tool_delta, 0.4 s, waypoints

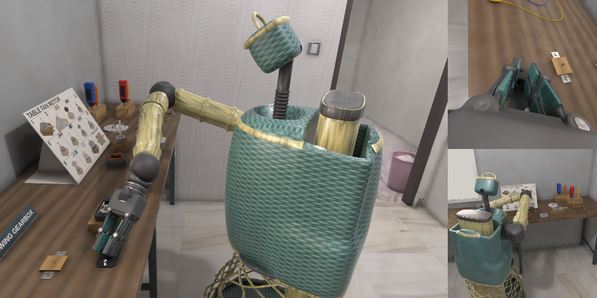R -265 559 649, -28 65 -71, -93 0 36, 20. Base. Camera 1397, 2 38 92, 100 -6 0

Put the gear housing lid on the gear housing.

R544515441500500500480 B500500500
